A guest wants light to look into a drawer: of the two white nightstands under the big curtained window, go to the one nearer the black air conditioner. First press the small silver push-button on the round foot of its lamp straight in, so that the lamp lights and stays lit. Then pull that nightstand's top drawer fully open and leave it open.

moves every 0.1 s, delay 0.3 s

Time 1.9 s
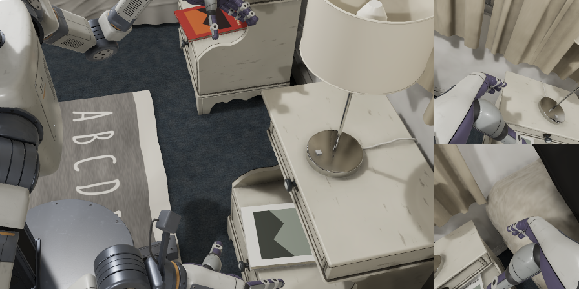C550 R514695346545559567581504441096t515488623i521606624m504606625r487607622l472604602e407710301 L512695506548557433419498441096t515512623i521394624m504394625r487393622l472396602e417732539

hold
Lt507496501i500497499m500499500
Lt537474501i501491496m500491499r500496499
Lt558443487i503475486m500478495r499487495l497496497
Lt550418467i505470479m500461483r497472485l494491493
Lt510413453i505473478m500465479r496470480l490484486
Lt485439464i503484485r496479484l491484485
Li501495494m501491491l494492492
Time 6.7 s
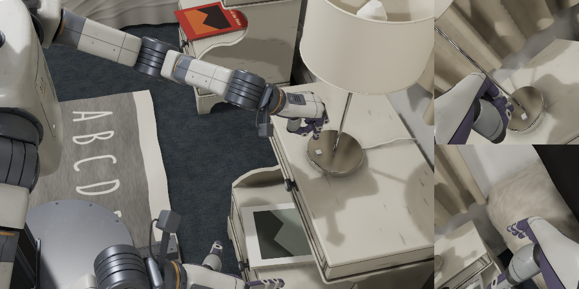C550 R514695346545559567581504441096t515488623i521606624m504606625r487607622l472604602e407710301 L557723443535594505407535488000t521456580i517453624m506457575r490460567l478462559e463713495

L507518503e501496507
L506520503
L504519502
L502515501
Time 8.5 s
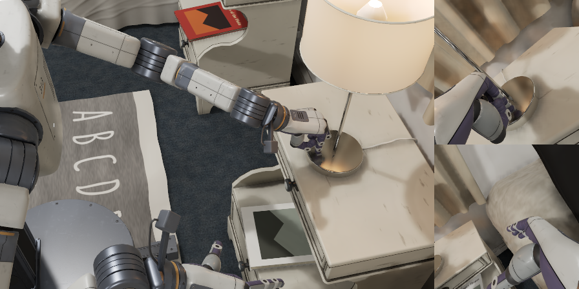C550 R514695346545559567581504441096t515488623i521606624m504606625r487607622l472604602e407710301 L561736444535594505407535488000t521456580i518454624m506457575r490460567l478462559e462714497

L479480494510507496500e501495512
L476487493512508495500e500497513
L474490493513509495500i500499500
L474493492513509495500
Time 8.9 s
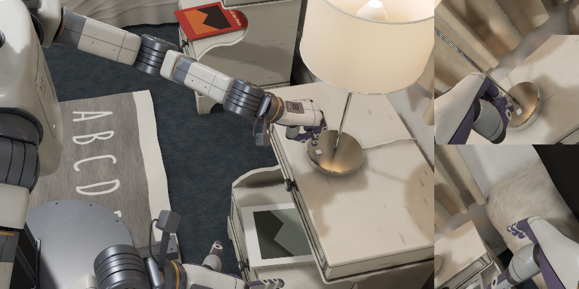C550 R514695346545559567581504441096t515488623i521606624m504606625r487607622l472604602e407710301 L554726442539591510408540497000t521456580i518455624m506457575r490460567l478462559e462713500

L476496493512508495500
L480499494509506496500i500499500
L486499497506504497500
L493499498503502498500
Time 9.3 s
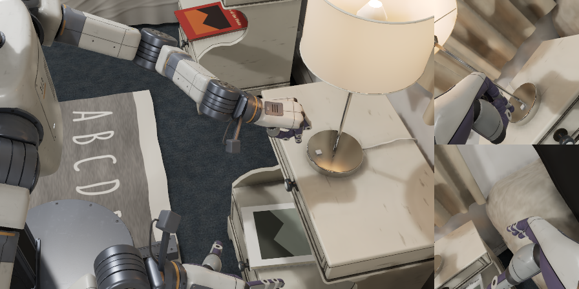C550 R514695346545559567581504441096t515488623i521606624m504606625r487607622l472604602e407710301 L544723440548585521412545516000t521456580i518455624m506457575r490460567l478462559e461713505

hold
hold
L500500500
Li499496502
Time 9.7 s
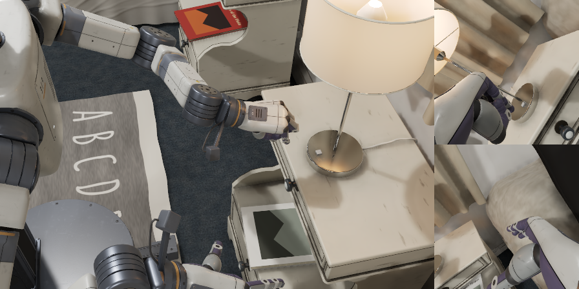C550 R514695346545559567581504441096t515488623i521606624m504606625r487607622l472604602e407710301 L540722439551582524414547522000t521456580i518455623m506457575r490460567l478462559e461714506

Lt500499503i499492503m500500501
Lt499502518i498479505m500498513r500501506l500500502
Lt497520538i500460503m499486534r499500525l501502517
Lt495548539i502452499m498455546r498474550l498487541
Lt495552524i504466497m499447535r498437547l495453545
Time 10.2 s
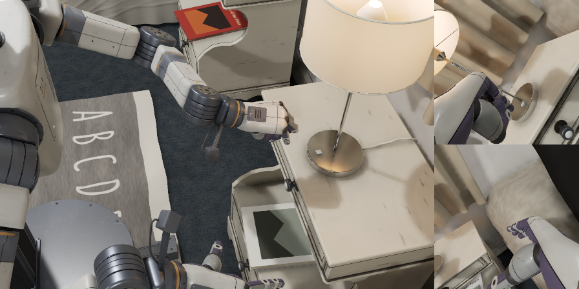C550 R514695346545559567581504441096t515488623i521606624m504606625r487607622l472604602e407710301 L540722439551582524414547522000t521456582i517449625m506457576r490460567l478462559e461714506

Lt498533507i504480496m499457515r498435526l492435524
Lt499514498m500476502l495448501
Lt500506498m500488499l500480494
Lr500496499l501493496
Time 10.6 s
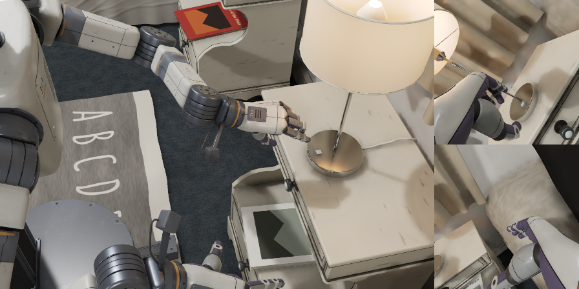C550 R514695346545559567581504441096t515488623i521606624m504606625r487607622l472604602e407710301 L540722439551582524414547522083t516503625i519400626m504411625r488420623l474434608e461714506

L499500500501501500500t500489501i500508501m500509500r500508500l501507503
L496500499503502499500t500483501i500512500m500512500r500512500l500512504
L492501498505503498500t500484501i500510500m500512500r500511500l500512504
L488503496507505497500t500489500i500506498m500512500r500511500l500506501
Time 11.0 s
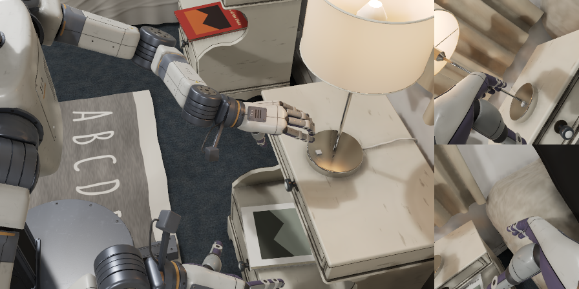C550 R514695346545559567581504441096t515488623i521606624m504606625r487607622l472604602e407710301 L540722439551582524414547522096t515511623i521396625m504394625r487394622l472400605e461713506

L484506495510507496500i500509499m500511500r500511500l499500499e498498509
L481511495513509494500t500492500i500502500m500501500r500506500l499495498
L480514494515510493500t500499500i500502500m500501500r500501500l499495498
L481519495515511493500t500495500i500504500m500502500r500502500l499497498
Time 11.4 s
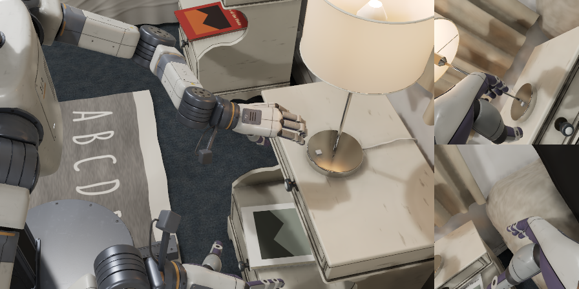C550 R514695346545559567581504441096t515488623i521606624m504606625r487607622l472604602e407710301 L536723437556578529418547533064t515491624i521411625m504413625r487412622l473418611e460713508

L484521495515511493500t500502500i500501500m500501500r500501500l499497499
L488524497515510494500t500496500i500503500m500501500r500502500l499498499
L490525497515510494500t500503500m500502500l499497498e497500508
L492526498515511493500e498499508
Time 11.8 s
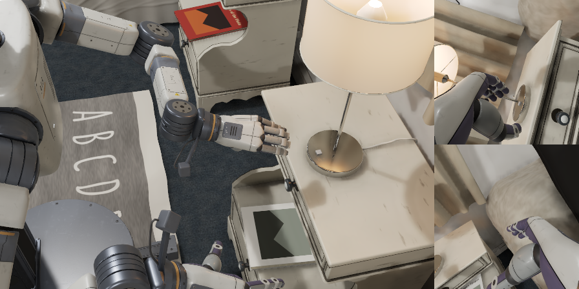C550 R514695346545559567581504441096t515488623i521606624m504606625r487607622l472604602e407710301 L529730435568564535430545555057t515487624i521415625m504415625r487415622l473417611e458715513

L494526499515511493500e498499508
L496526499515510493500
L499526500515510493500
L501526500515511494500
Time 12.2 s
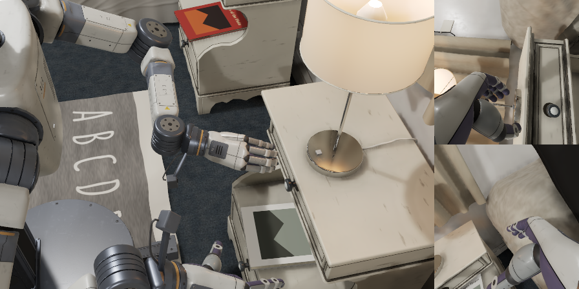C550 R514695346545559567581504441096t515488623i521606624m504606625r487607622l472604602e407710301 L526739434578551536442538572058t515489624i521417625m504416625r487416622l473418611e456715516

L503527502515511494500
L504525502515510493500e501496502
L506525502515510493500
L510523502515511493500
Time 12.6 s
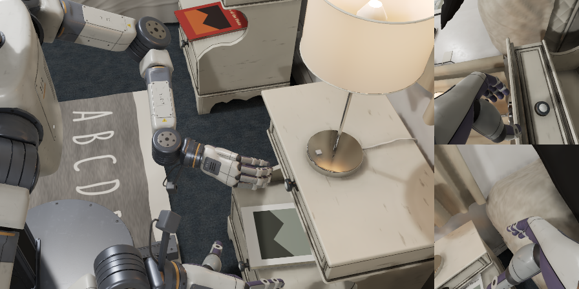C550 R514695346545559567581504441096t515488623i521606624m504606625r487607622l472604602e407710301 L526750434588533533459523588058t515490624i521417625m504417625r487416622l473418611e455715518

L512523504514510494500
L515519504511508496500
L516515504507505497500
L516509504
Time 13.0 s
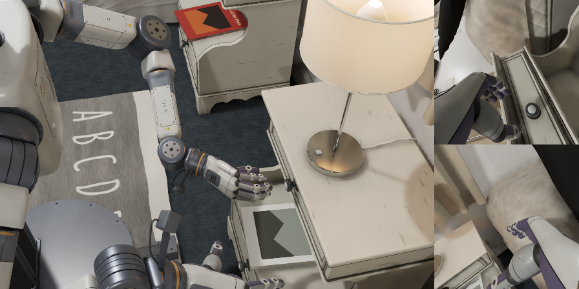C550 R514695346545559567581504441096t515488623i521606624m504606625r487607622l472604602e407710301 L530760435595518525474506596058t515490624i521417625m504417625r487416622l473418611e456714517

L512505503501501500500
hold
L502500500
hold
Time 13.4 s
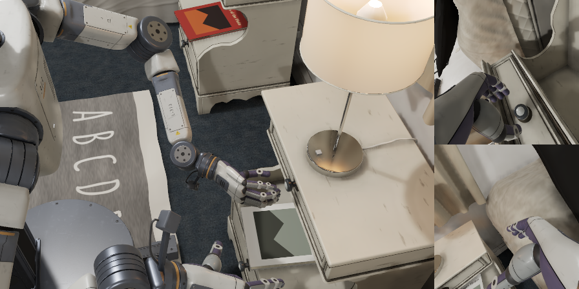C550 R514695346545559567581504441096t515488623i521606624m504606625r487607622l472604602e407710301 L536764437597514522478500598058t515490624i521417625m504417625r487416622l473418611e457714516

hold
L503501500t500495500i500505500m500505500r500505500l499497498e503497498
L507502501l499497498
L512502503t500495500i500505500m500505500r500505500l499497498
L515503504t500496500i500505500m500505500r500505500l499496498
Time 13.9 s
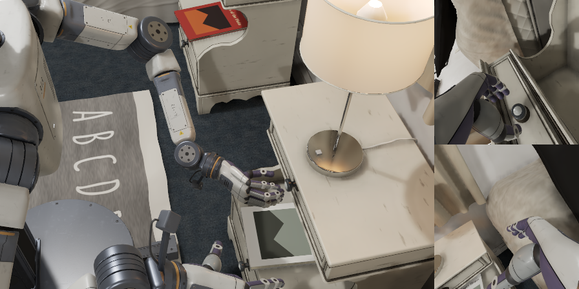C550 R514695346545559567581504441096t515488623i521606624m504606625r487607622l472604602e407710301 L537764437597514521479500598058t515490624i521417625m504417625r487416622l473418611e457713515

L517504504t500496500i500505500m500505500r500505500l499496498
L517504503t499496500i500505500m500505500r500505500l499495498
L513502502t499496500i500505500m500505500r500506500l499492498
L508501502t500496500i500505500m500505500r500506500
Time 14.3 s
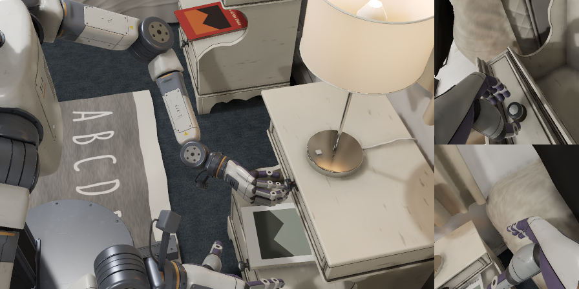C550 R514695346545559567581504441096t515488623i521606624m504606625r487607622l472604602e407710301 L542765438597514521478500598045t516484624i521424625m504424625r487423622l473418611e458713513

Lt500496500i500505500m500505500r500506500
L501500501t500496500i500505500m500505500r500506500
Lt500496500i500505500m500505500r500506500
Lt500496500i501500500m500505500r500506500
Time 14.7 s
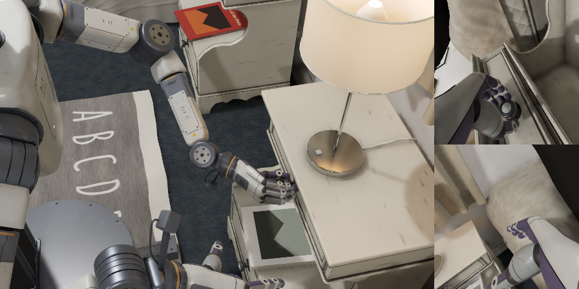C550 R514695346545559567581504441096t515488623i521606624m504606625r487607622l472604602e407710301 L547766439597514521478500598033t515479624i521431625m504431625r487431622l472410609e459713512

L500500500t500496500i500499500m500505500r500506500
Lt500500499m500503500r500506500
Lt501489497i500508498m500503498r500502500
Lt502477493i500515496m500505497l501501500
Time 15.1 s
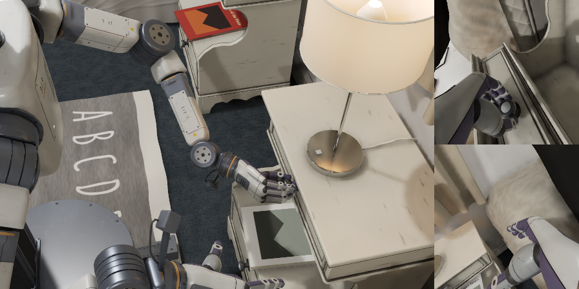C550 R514695346545559567581504441096t515488623i521606624m504606625r487607622l472604602e407710301 L547766439597514521478500598026t515475625i521432626m504436626r487437622l472410609e459713512

Lt502473491i499516495m500507496
Lt503473490i499516495m500507497l500501500
Lt503474490i499517495m500508497l500502501
Li499518494r500501500
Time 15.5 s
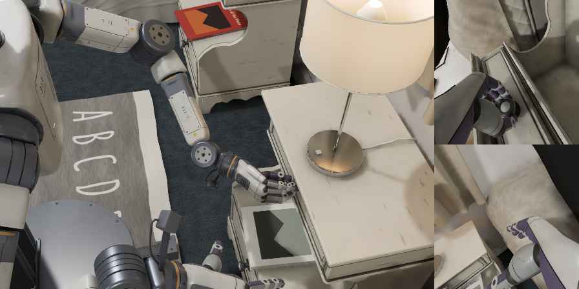C550 R514695346545559567581504441096t515488623i521606624m504606625r487607622l472604602e407710301 L547766439597514522478500598019t515471623i522434625m504438625r487441622l472411609e459713512

Lt503475490i499518494m501508497
Lt503474490i499519494r500502500l500499500
hold
L493500496
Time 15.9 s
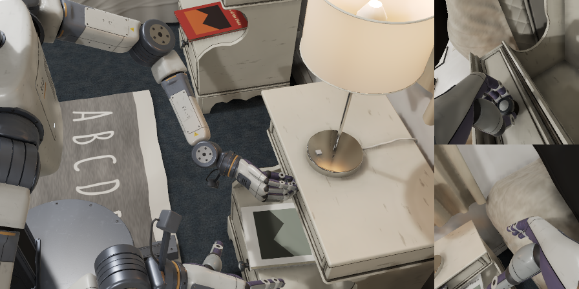C550 R514695346545559567581504441096t515488623i521606624m504606625r487607622l472604602e407710301 L548766440597514522478500598016t516468623i521435625m504440624r488441622l472413610e459713512

L489500495
L481500493e499500504
L473500492e498501506
L466500490e495503507
L461500489e493506508
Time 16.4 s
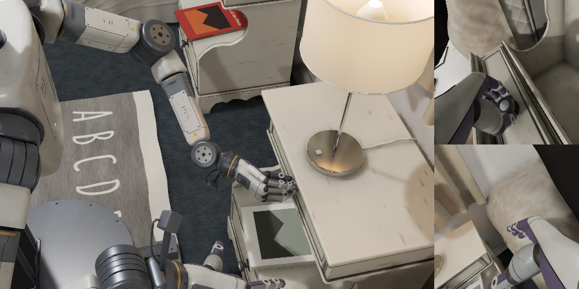C550 R515695346545559567581505441096t515488623i521606624m504606625r487607622l472604602e407710301 L546766440597514522478500597016t516468623i522435626m504439625r488442622l472412610e459713513

L455500488e492507508
L452500487e491509507
L451500487e491510505
L450500487e491511504
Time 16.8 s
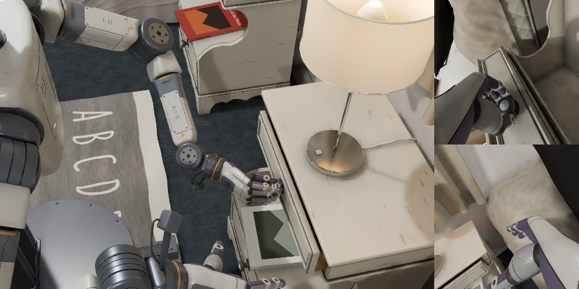C550 R515695346545559567581505441096t515488623i521606624m504606625r487607622l472604602e407710301 L532766436597514522478500597016t516468623i522435626m504439625r488442622l472412610e456715516

L450500487e490512503
L450500487e490513501
L452500488e490513499
L455500488e490513498
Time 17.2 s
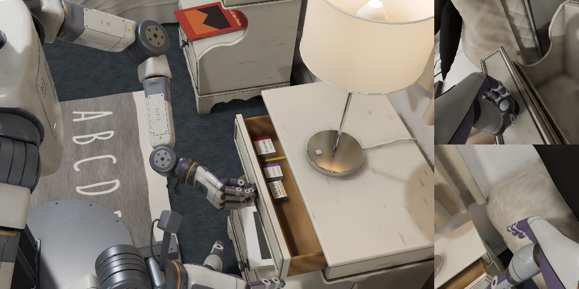C550 R515695346545559567581505441096t515488623i521606624m504606625r487607622l472604602e407710301 L516766433597514522478500597016t516468623i522435626m504439625r488442622l472412610e453718518

L460499490e491512497
L466499491
L473500492t501475490i498520493
L478500493
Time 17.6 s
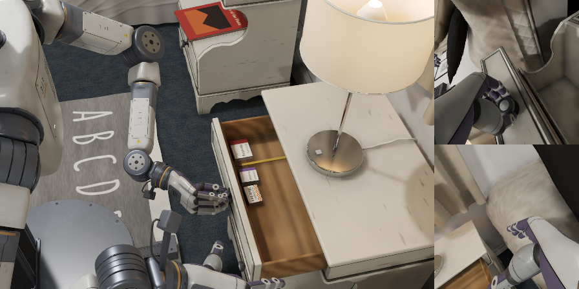C550 R515695346545559567581504441096t515488623i521606624m504606625r487607622l472604602e407710301 L503766430597514522478500597016t516468623i522435626m504439625r488442622l472412610e449723517

L481499494
L483499494
L484499495
L484499495
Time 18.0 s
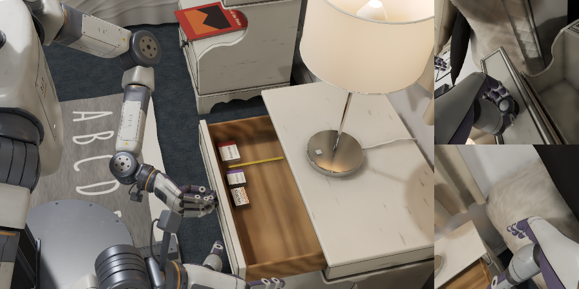C550 R515695346545559567581504441096t515488623i521606624m504606625r487607622l472604602e407710301 L497766428597514522478500597016t516468623i522435626m504439625r488442622l472412610e448725517

hold
L487499495t503473489i498519494
hold
hold
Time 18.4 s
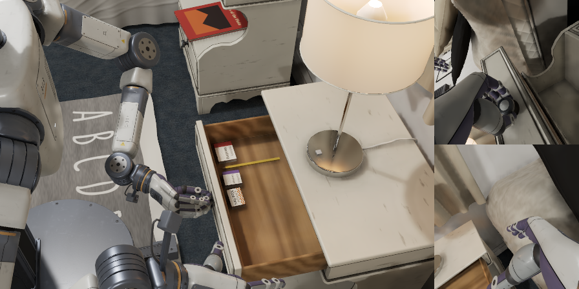C550 R515695346545559567581505441096t515488623i521606624m504606625r487607622l472604602e407710301 L495766428596513523477500597016t516468623i522434626m504439625r488442622l472412610e447726517

L489499495t502479492i499515495m500506497
L490499495t500493498i500505499m500502499
L491499496t500501500i500499500m500499500r500499500
L492499496t500503500i500497500m500496500r500496500l500497499
L494500497t500504500i500496500m500495500l500496499
L497500498t499515500i499486499m501484499r499480500l499488495
L499500499t499526499i499479498m501477498r499475500l500490496
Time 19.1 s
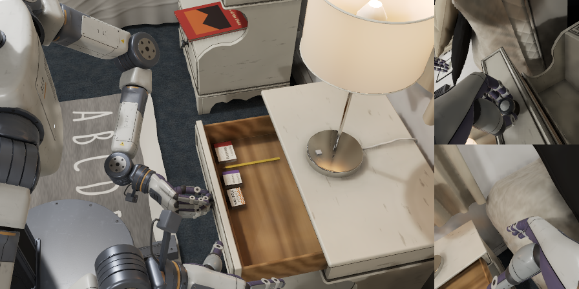C550 R514695346545559567581504441096t515488623i521606624m504606625r487607622l472604602e407710301 L494766428597514522478500598024t516472624i522430627m504436626r488441622l472412610e447726517

Lt499522500i499484499m501479499r500480500l501490495
L498499499t500510500i499494500m500489500r501488499l501494497
L494497498t500500501m499498500r501494499l500498499e502499498
L488493497t500498500m499501500l500501501
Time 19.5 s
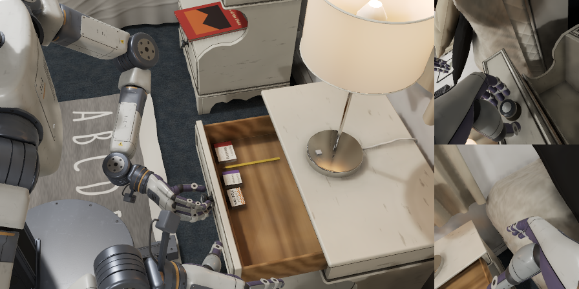C550 R514695346545559567581504441096t515488623i521606624m504606625r487607622l472604602e407710301 L493766427597514521478500598070t515497624i521410625m505411625r487416622l472400604e447726517

L484490497t500498500l500504502
L479485496l500506503
L477481496l500506503
L477477495l500506503e500502497
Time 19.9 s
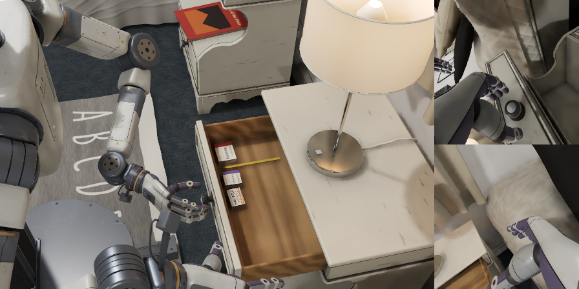C550 R514695346545559567581504441096t515488623i521606624m504606625r487607622l472604602e407710301 L488763426597514521478500598068t515495625i521412626m504411625r488411621l472401605e446727516

L480476496l500506502e502500496
L486478497
L490483498
L493488499l501501501
